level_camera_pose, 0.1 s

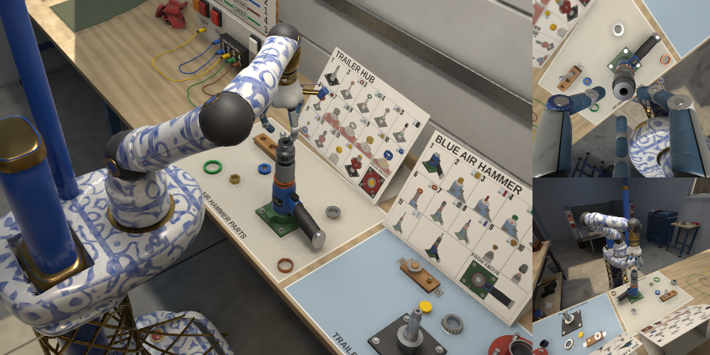R 52 917 1170, 4 100 3, -61 5 -79, 52, tips 0 -34 147, 30 16 146, -29 18 146. Base. Camera 1231, 0 68 73, 100 0 0
R513729543504600503439505421052t500500500i500500500m500500500 B500500500

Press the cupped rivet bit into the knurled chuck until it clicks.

R513726548509599506447510416052
